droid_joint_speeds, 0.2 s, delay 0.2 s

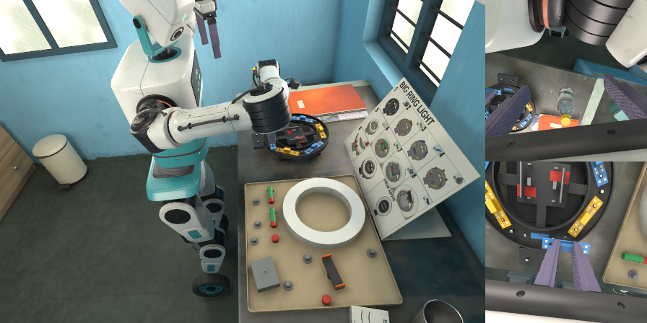R joints 108 21 -106 113 -77 76 87, 363 -47 105, 0 -1 -100, 2 -100 1, 21. L joints 133 58 -69 132 -31 111 -69, 184 223 342, 0 0 -100, -35 93 0, 128. Torso joints 405. Base. Camera 294 -822 789, -4 70 -71, 99 -6 -11

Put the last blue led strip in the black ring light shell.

[-0.09, -0.21, 0.00, -0.15, -0.06, -0.03, 0.07, 1.00, 0.00, 0.01, 0.00, 0.01, 0.00, 0.00, -0.01, 0.00, 0.001, 0.000, 0.000, 0.00]
